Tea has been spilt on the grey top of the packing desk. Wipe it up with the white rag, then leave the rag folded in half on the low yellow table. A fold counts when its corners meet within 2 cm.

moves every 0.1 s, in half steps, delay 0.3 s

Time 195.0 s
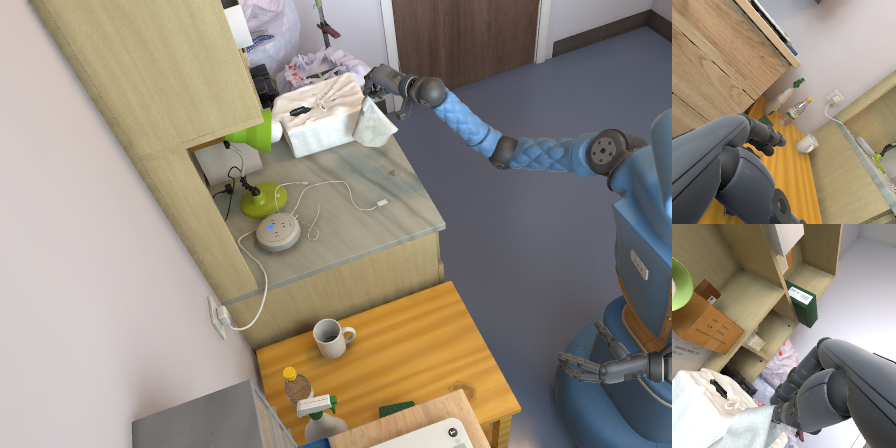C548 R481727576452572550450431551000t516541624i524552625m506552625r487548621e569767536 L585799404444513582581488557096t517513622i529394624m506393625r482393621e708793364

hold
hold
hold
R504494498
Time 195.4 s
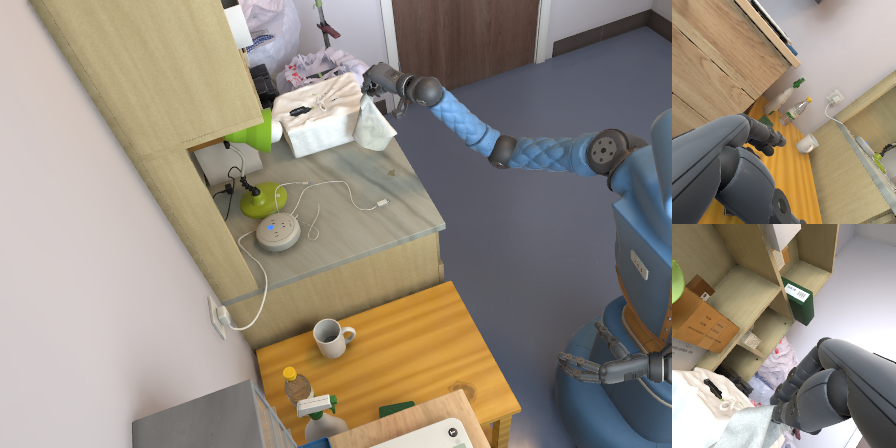C548 R480727576452571551450430551000t516541624i524552625m506552625r487548621e569767536 L585799404444513582581488557096t517513622i529394624m506393625r482393621e708793364

hold
hold
R503496497
hold
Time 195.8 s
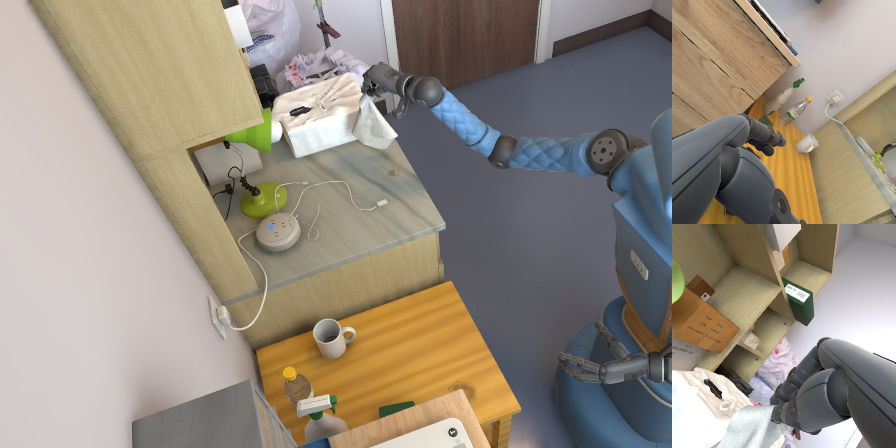C548 R481726576452571551450430551000t516541624i524552625m506552625r487548621e569767536 L585799404444513582581488557096t517513622i529394624m506393625r482393621e708793364

hold
hold
hold
hold
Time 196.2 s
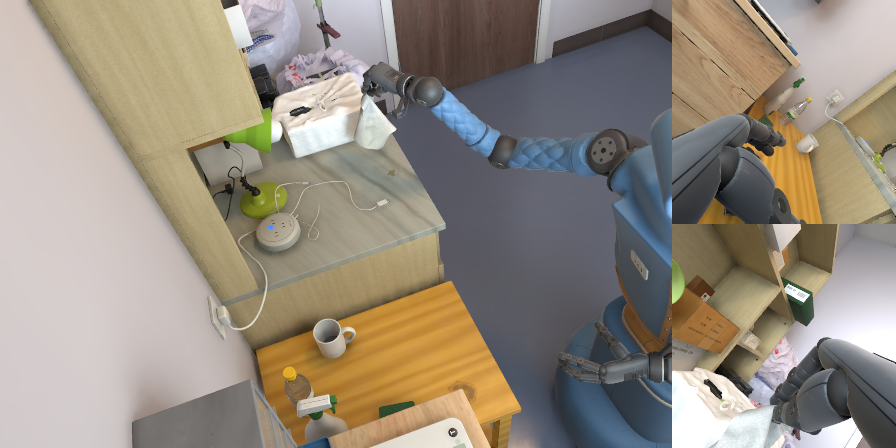C548 R481726576452571551450430551000t516541624i524552625m506552625r487548621e569767536 L585799404444513582581488557096t517513622i529394624m506393625r482393621e708793364

hold
hold
R510516485498500499500
R516538472497502497500
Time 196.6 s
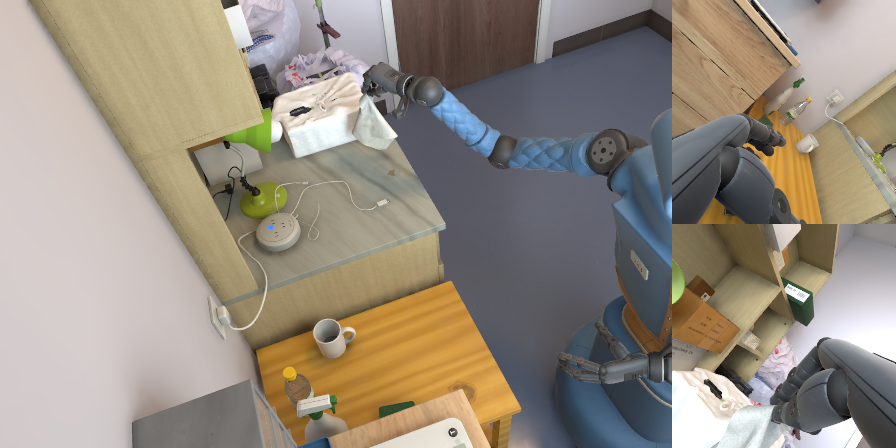C548 R480726576452571551450430551000t516541624i524552625m506552625r487548621e569767536 L585799404444513582581488557096t517513622i529394624m506393625r482393621e708793364

R517550465497502497500
R520554462497502497500
R520556462497502497500
R518554460497504497500e521540484
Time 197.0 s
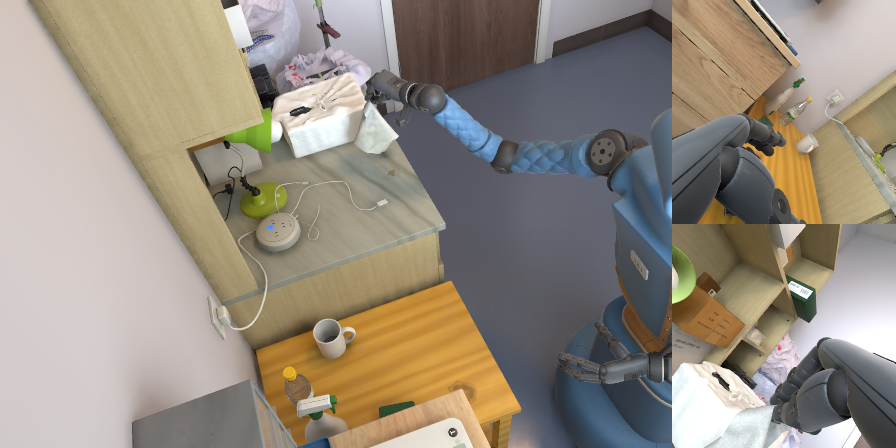C548 R483734571453573550450432553000t516541624i524552625m506552625r487548621e571773534 L585799404444513582581488557096t517513622i529394624m506393625r482393621e708793364

R520554459495504496500
R521554460495502496500
R518552463495502496500
R518548463
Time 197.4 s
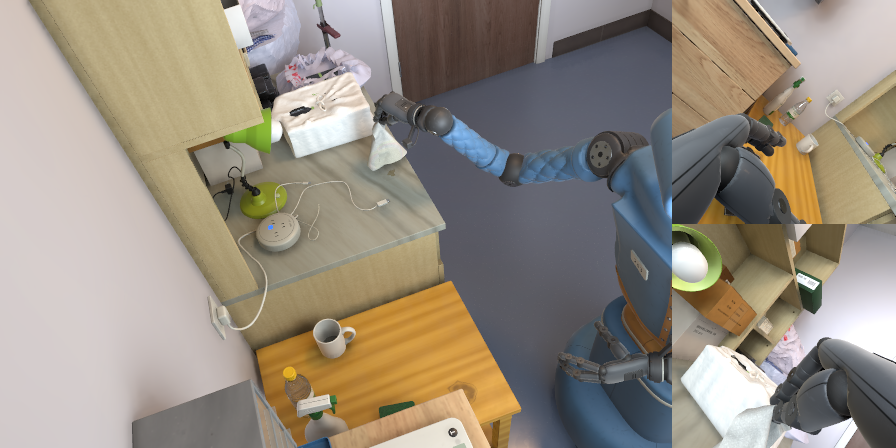C548 R487747562456575549449434556000t516541624i524552625m506552625r487548621e576783530 L585799404444513582581488557096t517513622i529394624m506393625r482393621e708793364

R517542465497500497500
R516540466495500496500
R516540466495500496500
R516538466495500496500
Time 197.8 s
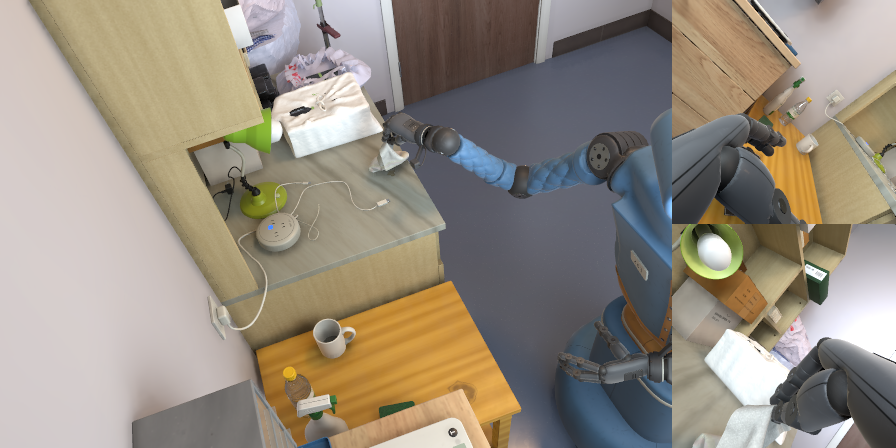C548 R491759554458577547448437558000t516541624i524552625m506552625r487548621e581790525 L585799404444513582581488557096t517513622i529394624m506393625r482393621e708793364

R517538467
R517536465497500497500e520518486
R517536465495500496500
R519534466497500495500
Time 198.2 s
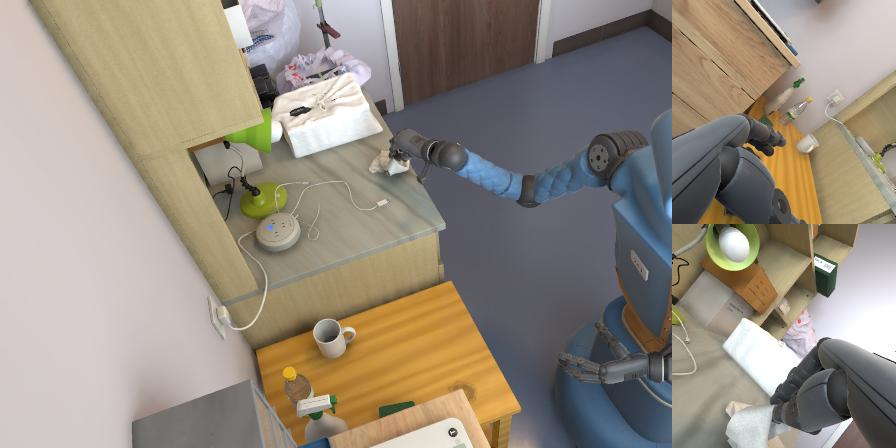C548 R494769547460580545447440559000t516541624i524552625m506552625r487548621e586796521 L585799404444513582581488557096t517513622i529394624m506393625r482393621e708793364

R517530465495500496500
R517522465497500497500
R516514469497500497500
R512506476
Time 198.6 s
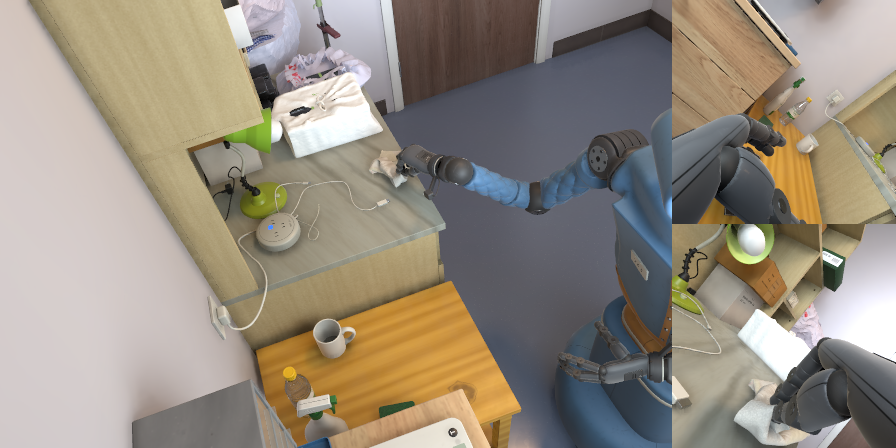C548 R498777539462582542445443561000t516541624i524552625m506552625r487548621e590800517 L585799404444513582581488557096t517513622i529394624m506393625r482393621e708793364

R511504478498500499500
R512504476
R512500476498498499500
R512500476497498497500
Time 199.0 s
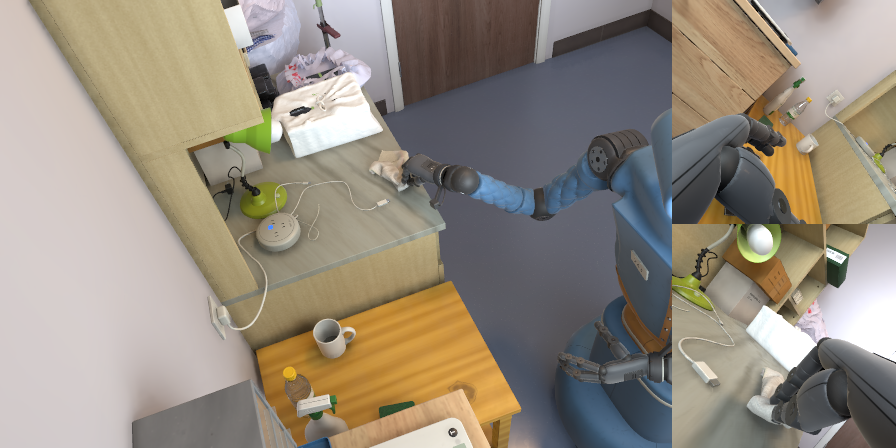C548 R500780533463583541444445562000t516541624i524552625m506552625r487548621e592802514 L585799404444513582581488557096t517513622i529394624m506393625r482393621e708793364

R512498476
R512496476
R512496476498500499500e498502496
R512498476
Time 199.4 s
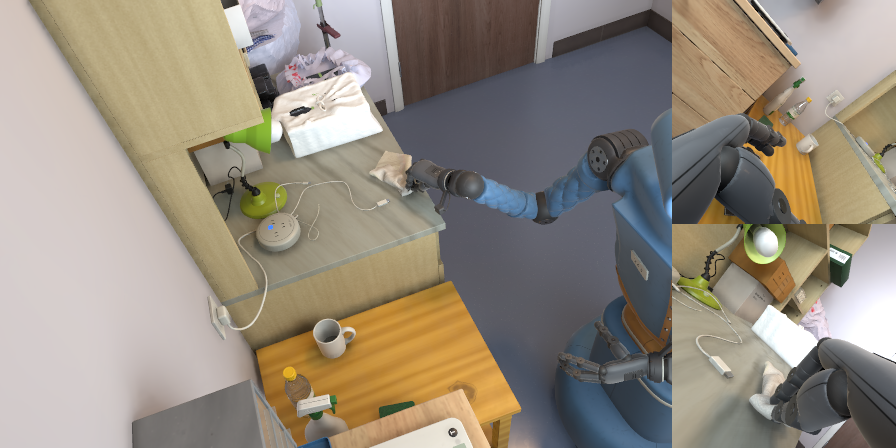C548 R503781528464584540443446562000t516541624i524552625m506552625r487548621e592803511 L585799404444513582581488557096t517513622i529394624m506393625r482393621e708793364

R512498476498498499500
R512498476
R512496476498500499500
R512496476498500499500
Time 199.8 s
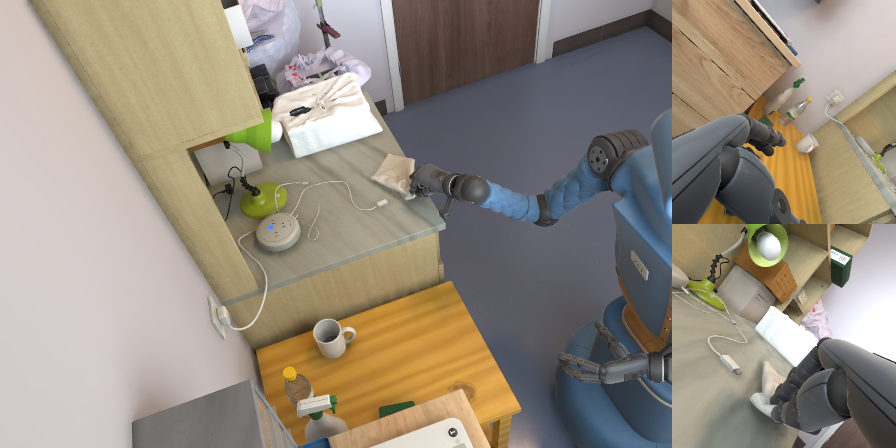C548 R505781523464585539442447562000t516541624i524552625m506552625r487548621e593804510 L585799404444513582581488557096t517513622i529394624m506393625r482393621e708793364

R511496475498498499500
R511496475
R511496475498500499500
R511496475498498499500
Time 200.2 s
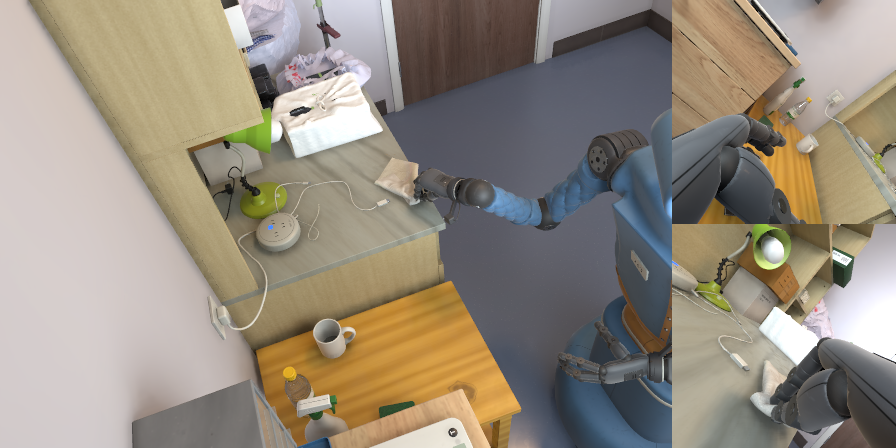C548 R508781517465586537441449562000t516541624i524552625m506552625r487548621e592805507 L585799404444513582581488557096t517513622i529394624m506393625r482393621e708793364

R512496474498498499500
R513496469498498499500
R513494461498498499500e493506468
R514494456498498499500e495508451
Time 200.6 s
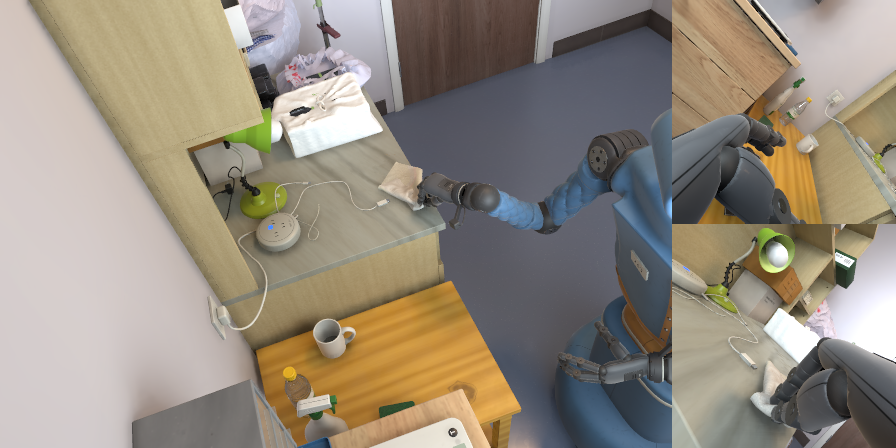C548 R510781512465586536440450562000t516541624i524552625m506552625r487548621e592806504 L585799404444513582581488557096t517513622i529394624m506393625r482393621e708793364

R512494455497496497500e494506455
R511492454497494497500
R511492454
R509492455500496497500
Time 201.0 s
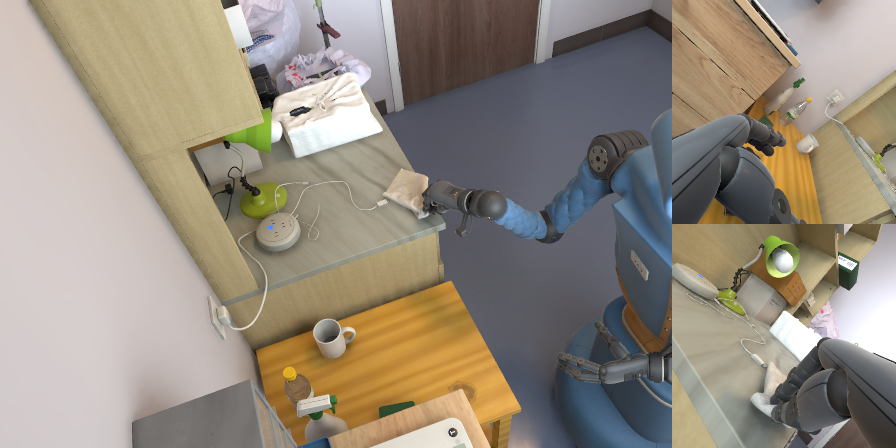C548 R512780502466587534438451562000t516541624i524552625m506552625r487548621e591807496 L585799404444513582581488557096t517513622i529394624m506393625r482393621e708793364

R508492457498496499500e485496490
R507492464498496499500e487494497
R506494481e493498496
R504496493
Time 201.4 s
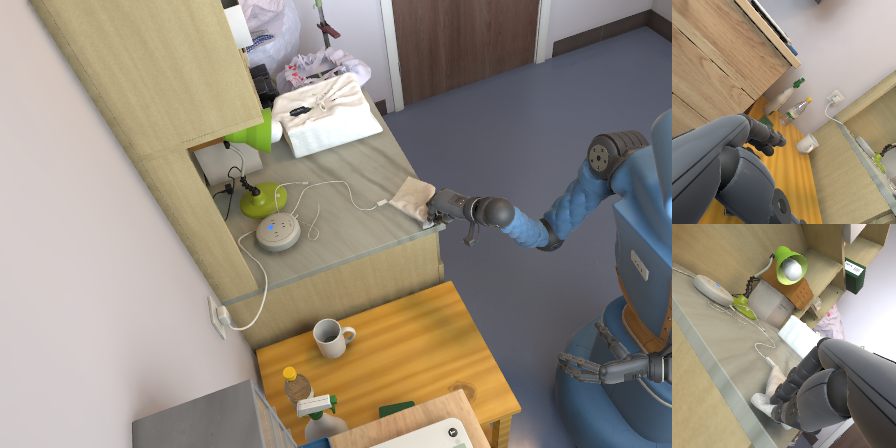C548 R514779492466588532435453560000t515541624i524552625m506552625r487548621e589807491 L585799404444513582581488557096t517513622i529394624m506393625r482393621e708793364

hold
hold
hold
hold
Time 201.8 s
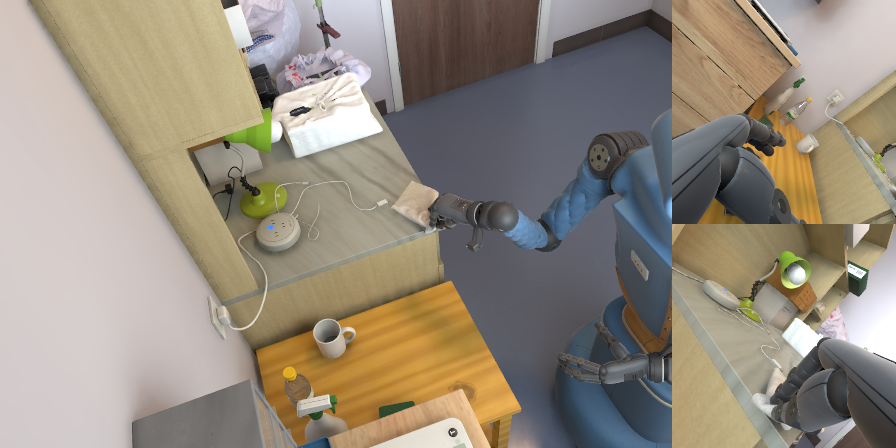C548 R515779490466589532435453560000t515541624i524552625m506552625r487548621e588806491 L585799404444513582581488557096t517513622i529394624m506393625r482393621e708793364

R500498503
hold
hold
hold
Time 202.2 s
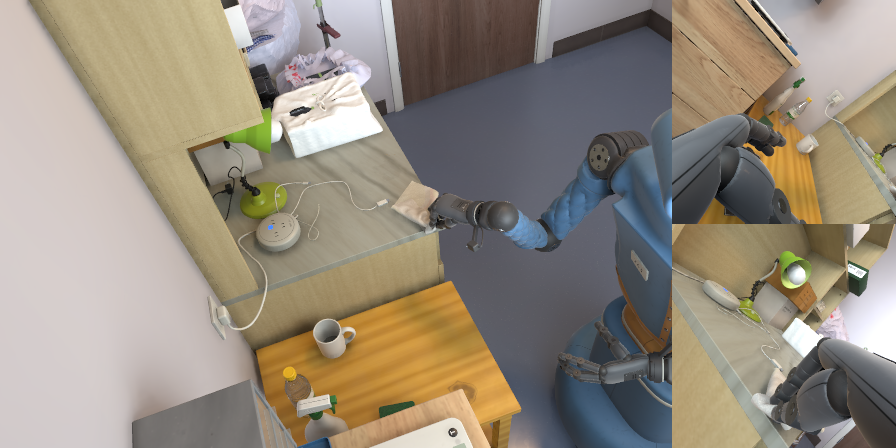C548 R514779490466589531434454560000t515541624i524552625m506552625r487548621e588806491 L585799404444513582581488557096t517513622i529394624m506393625r482393621e708793364

R499482489500492503500
R497464476502482504500
R494450464502474507500
R494440455503468508500
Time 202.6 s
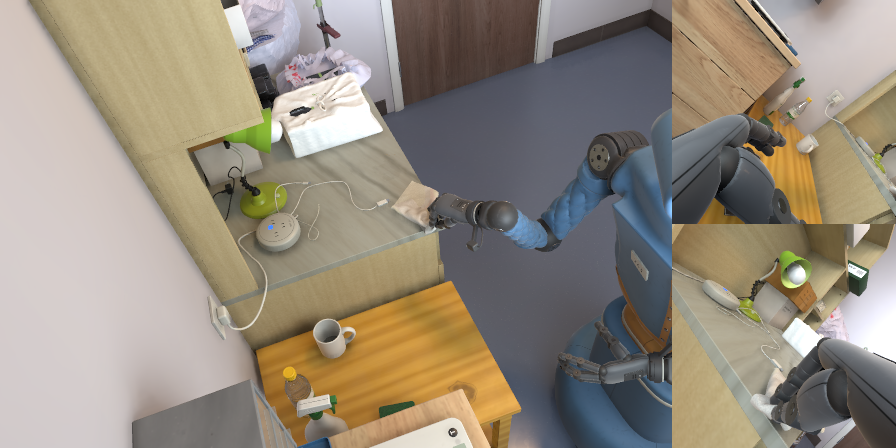C548 R514777489464588531433453558000t515541624i524552625m506552625r487548621e587806491 L585799404444513582581488557096t517513622i529394624m506393625r482393621e708793364

R494434452503466508500
R494434452502466510500e460478492
R494440455502466510500
R494446458503466508500
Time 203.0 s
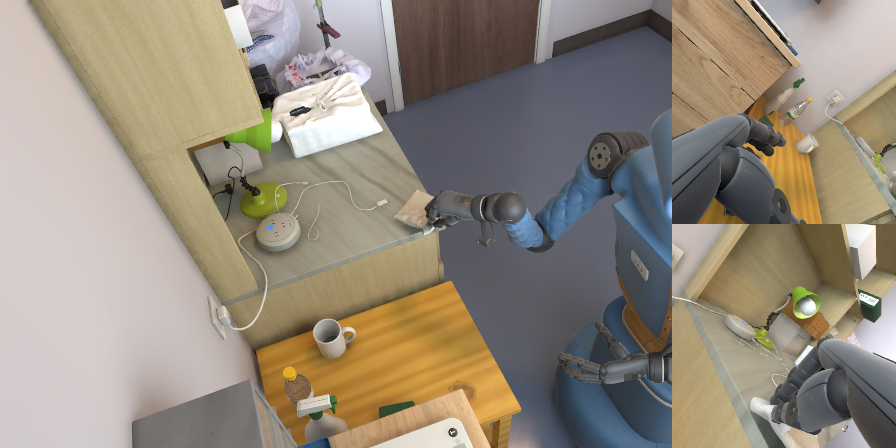C548 R512765479453585524425448540000t515541624i524552625m506552625r487548621e580803488 L585799404444513582581488557096t517513622i529394624m506393625r482393621e708793364

R497456458502466507500
R498466459500466506500
R499478462502466504500
R499488465502466504500
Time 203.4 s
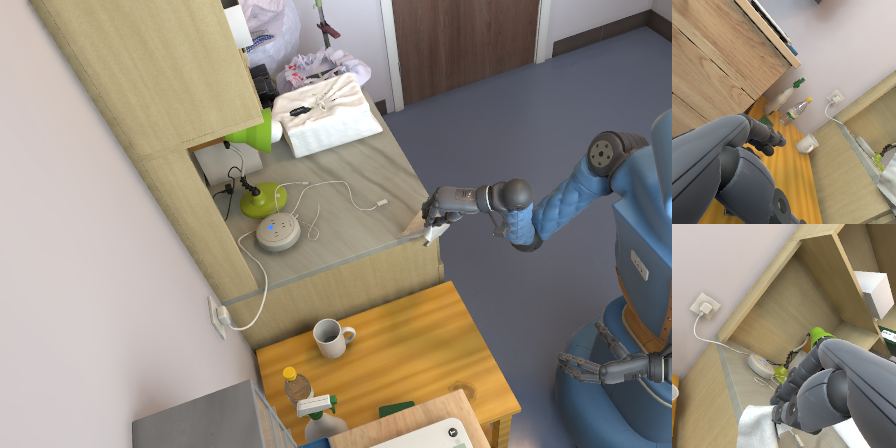C548 R510754469444582512420442519000t515541624i524552625m506552625r487548621e573798486 L585799404444513582581488557096t517513622i529394624m506393625r482393621e708793364

R500498466500464503500
R500506469502464501500
R502512470502466501500i499485494
R502518470500466500500
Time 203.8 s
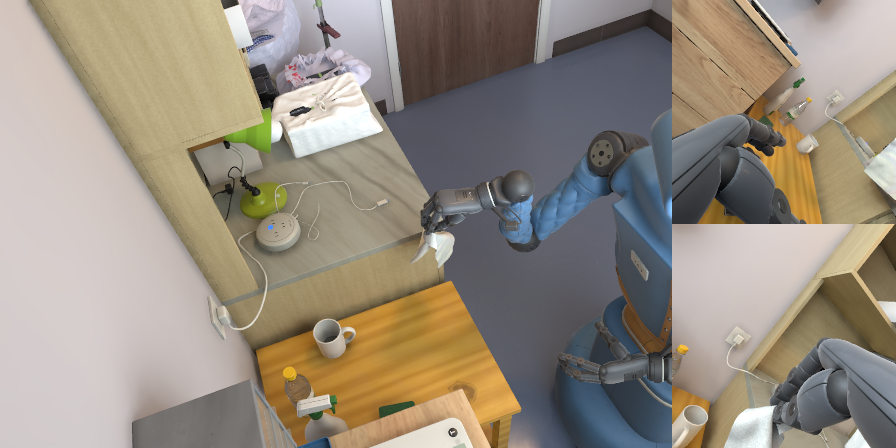C548 R509751460440580497420440496000t515541624i524552625m506552625r487548621e573798487 L585799404444513582581488557096t517513622i529394624m506393625r482393621e708793364

R504526471500464497500
R505532473500464497500
R505536473501466498500
R505538473501466498500
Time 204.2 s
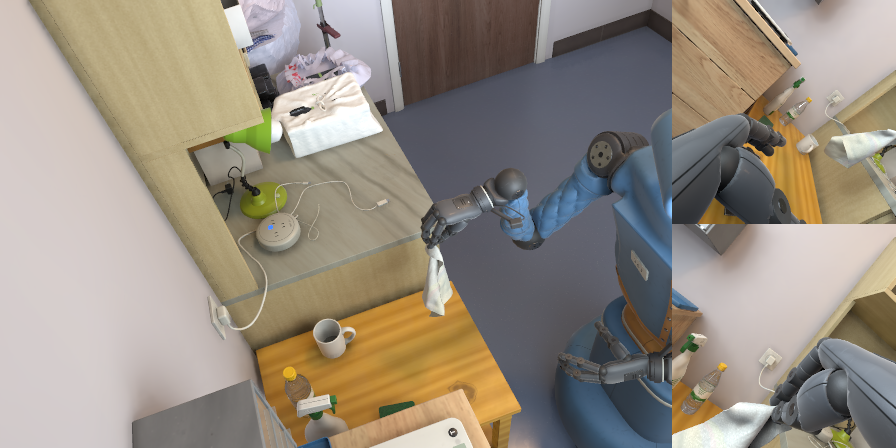C548 R510756453444581482423441474000t515541624i524551625m506552625r487548621e577801491 L585799404444513582581488557096t517513622i529394624m506393625r482393621e708793364

R505536473500464497500
R505536473500464497500
R505534475500468497500
R505530478500472497500
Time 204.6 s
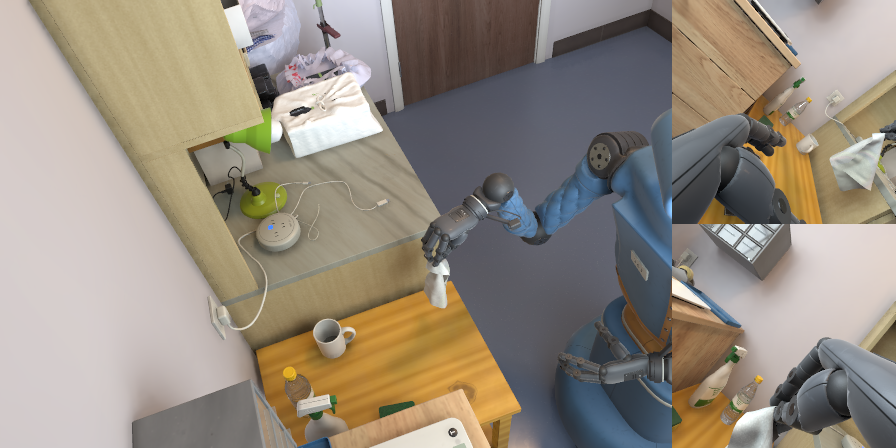C548 R511765446452582468432443454000t514541624i524551625m506553625r487548621e583804497 L585799404444513582581488557096t517513622i529394624m506393625r482393621e708793364

R504520483500478500500
R503512490500486500500
R501504496
R501500498
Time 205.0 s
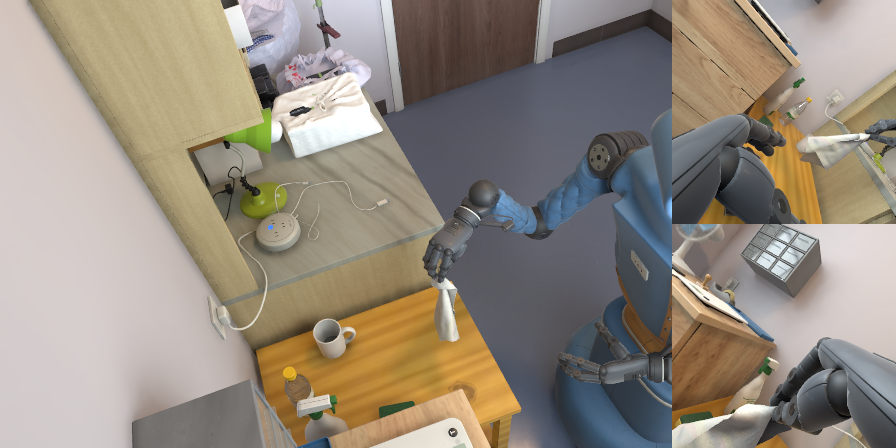C548 R511772441461583459443444440000t514541624i524551625m506553625r487548621e585804501 L585799404444513582581488557096t517513622i529394624m506393625r482393621e708793364

hold
hold
hold
hold
